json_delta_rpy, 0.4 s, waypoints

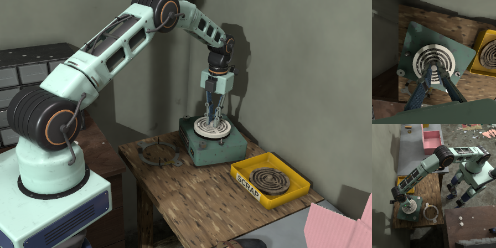R 672 30 122, 0 1 -100, 9 -100 -1, 16. Base. Camera -310 -622 792, 68 53 -51, 64 -77 5

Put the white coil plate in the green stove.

{"arm": {"position": {"x": 0.1, "y": 0.1, "z": -7.5}, "grip": 0.00}, "base": {"forward": -0.1, "left": -0.1, "turn_left": 0.0}}
